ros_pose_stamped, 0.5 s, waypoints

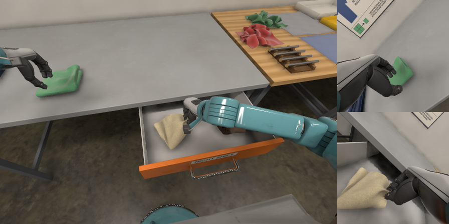R 473 -151 767, 5 5 -100, 100 8 5, 1, tips 16 32 125, 22 50 126, 5 47 125. L 618 306 923, 7 0 -100, -100 1 -7, 36, tips 15 -22 124, 21 -72 125, 4 -72 126. Base. Head -12 54. Camera 186 -15 1242, 57 -12 -81, -20 -98 0
right_pose: {position: {x: 0.4731, y: -0.1513, z: 0.7670}, orientation: {x: 0.679, y: 0.733, z: 0.036, w: 0.001}}
right_gripper: {position: 0.0012}
right_thumb: {thumb_x: 0.0164, thumb_y: 0.0322, thumb_z: 0.1245}
right_index: {index_x: 0.0218, index_y: 0.0497, index_z: 0.1255}
right_middle: {middle_x: 0.0051, middle_y: 0.0472, middle_z: 0.1246}
left_pose: {position: {x: 0.6177, y: 0.3063, z: 0.9231}, orientation: {x: -0.704, y: 0.709, z: -0.023, w: 0.026}}
left_gripper: {position: 0.0358}
left_thumb: {thumb_x: 0.0154, thumb_y: -0.0216, thumb_z: 0.1240}
left_index: {index_x: 0.0210, index_y: -0.0724, index_z: 0.1253}
left_middle: {middle_x: 0.0041, middle_y: -0.0723, middle_z: 0.1256}
base: {forward: 0.0000, left: 0.0000, turn_left: 0.000}
head: {pan: -0.202, tilt: 0.950}

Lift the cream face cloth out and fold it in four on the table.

right_pose: {position: {x: 0.4703, y: -0.1134, z: 0.7862}, orientation: {x: 0.671, y: 0.741, z: 0.019, w: 0.016}}
right_gripper: {position: 0.0000}
right_thumb: {thumb_x: 0.0203, thumb_y: 0.0729, thumb_z: 0.1035}
right_index: {index_x: 0.0169, index_y: 0.0215, index_z: 0.1094}
right_middle: {middle_x: 0.0049, middle_y: 0.0348, middle_z: 0.1172}
left_pose: {position: {x: 0.6174, y: 0.3063, z: 0.9224}, orientation: {x: -0.704, y: 0.709, z: -0.023, w: 0.025}}
left_gripper: {position: 0.0360}
left_thumb: {thumb_x: 0.0155, thumb_y: -0.0213, thumb_z: 0.1241}
left_index: {index_x: 0.0210, index_y: -0.0726, index_z: 0.1254}
left_middle: {middle_x: 0.0041, middle_y: -0.0726, middle_z: 0.1248}
base: {forward: 0.0001, left: 0.0003, turn_left: 0.000}
head: {pan: -0.201, tilt: 0.949}
